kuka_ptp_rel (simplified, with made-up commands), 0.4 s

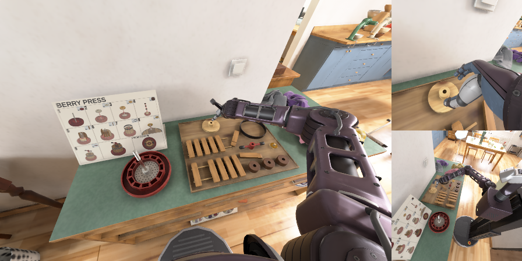R joints 84 50 -101 92 40 -52 118, 630 -224 922, 34 37 -87, 74 -68 0, 56, tips 12 5 105, 20 74 106, 6 73 106, -9 34 55, -18 33 50. Torso joints 660. Base. Camera 129 -18 1381, 67 -13 -74, -19 -98 0

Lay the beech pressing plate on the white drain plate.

PTP_REL {A1 -1.46, A2 -1.31, A3 0.09, A4 -2.43, A5 -0.81, A6 1.38, A7 0.22}
